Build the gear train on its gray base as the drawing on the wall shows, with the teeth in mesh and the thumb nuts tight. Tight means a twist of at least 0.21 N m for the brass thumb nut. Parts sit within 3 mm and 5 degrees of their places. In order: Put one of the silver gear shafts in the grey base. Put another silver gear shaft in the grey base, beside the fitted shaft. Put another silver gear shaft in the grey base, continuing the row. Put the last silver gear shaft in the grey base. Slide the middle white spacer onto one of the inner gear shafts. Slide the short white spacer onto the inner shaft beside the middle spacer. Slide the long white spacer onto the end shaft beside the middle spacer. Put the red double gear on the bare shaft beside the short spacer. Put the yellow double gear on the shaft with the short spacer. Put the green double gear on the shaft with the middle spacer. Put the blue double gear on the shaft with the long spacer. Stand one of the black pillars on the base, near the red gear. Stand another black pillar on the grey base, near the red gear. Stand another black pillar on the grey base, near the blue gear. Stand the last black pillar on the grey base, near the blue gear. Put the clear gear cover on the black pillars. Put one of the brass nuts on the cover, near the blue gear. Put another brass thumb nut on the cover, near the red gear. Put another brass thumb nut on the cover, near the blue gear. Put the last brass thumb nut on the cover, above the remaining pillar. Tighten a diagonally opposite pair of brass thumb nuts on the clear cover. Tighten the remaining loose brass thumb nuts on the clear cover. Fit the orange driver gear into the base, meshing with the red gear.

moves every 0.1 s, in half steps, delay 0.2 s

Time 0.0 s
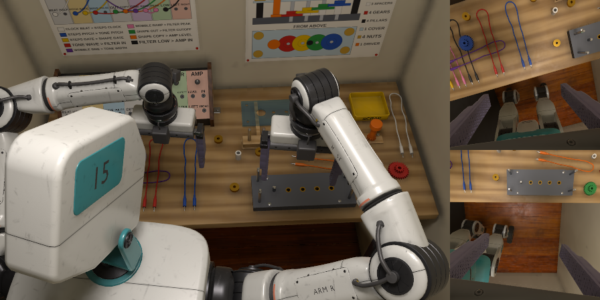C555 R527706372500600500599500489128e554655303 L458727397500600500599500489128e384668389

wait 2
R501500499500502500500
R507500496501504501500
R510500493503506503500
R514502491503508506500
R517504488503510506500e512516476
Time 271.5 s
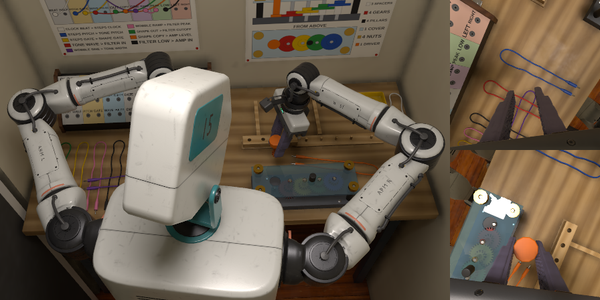C555 R523768433478597493472500596034e589699383 L452758437500600500561500421036e381698413

R497568509499502510500
R499552501e500522503
R500534500e500506500
R500516500
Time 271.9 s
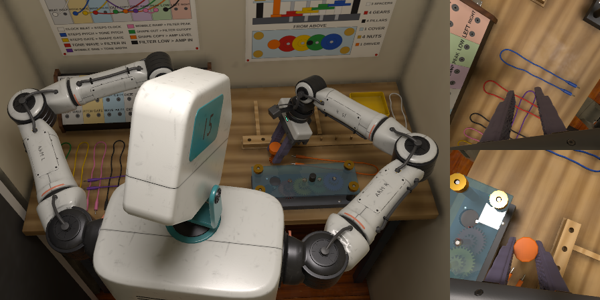C555 R522782435470595491472500596034e589707383 L452758438500600500561500421036e381697413

hold
R500498500
hold
hold
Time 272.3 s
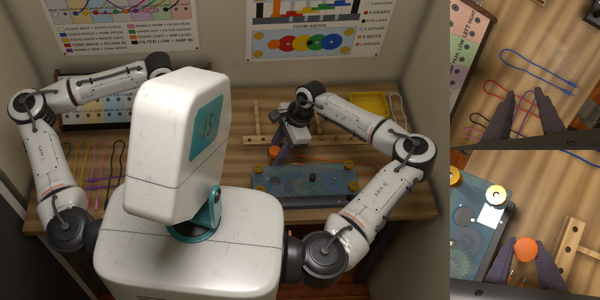C555 R522784435470595492472499596034e589707383 L452758437500600500561500421036e381698413

R500502500
R500504500
R500504500
R500504500
R500504500
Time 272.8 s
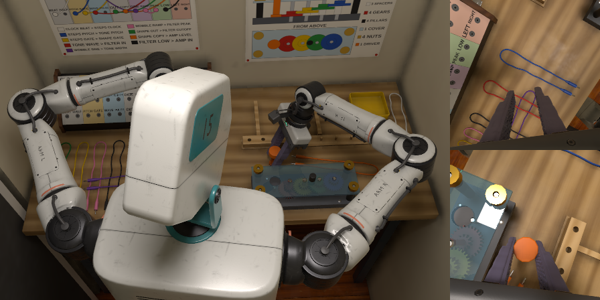C555 R522785435470595492472499596034e589707384 L452758437500600500561500421036e381698413

R500506500
R500508500
R500500500
hold
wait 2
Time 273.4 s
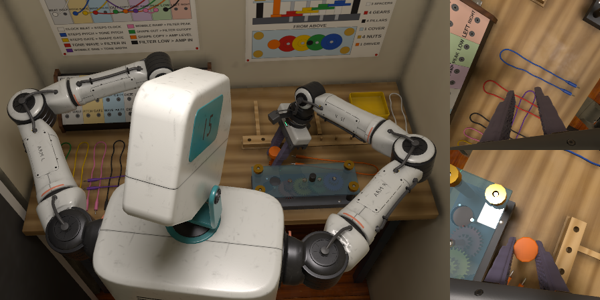C555 R522785435470595492472500596034e589707384 L452758437500600500561500421036e381698413

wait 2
R500500500499500501518
R500498500
R500482500
R500460500
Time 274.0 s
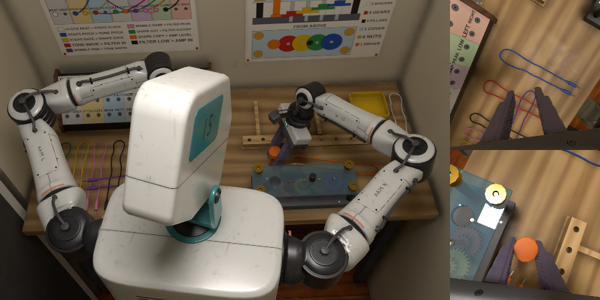C555 R522785435470595491472500596034e589708384 L452758437500600500561500421036e381698413

R500436500500500497500
R500422500500502494500
R501442501502510489500
R504472501505518480500
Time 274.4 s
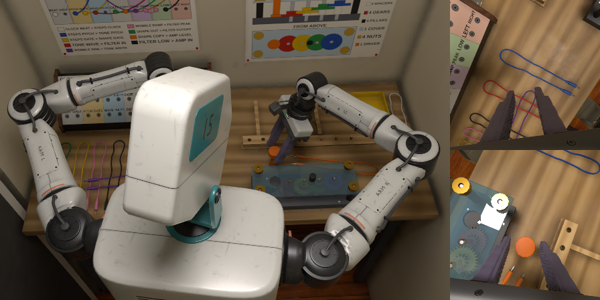C555 R522772436471595492473500596052e589702383 L452758437500600500561500421036e381698413

R506488503505520474500
R504494501503520476500
R501502501502520477500
R501508501501518479500
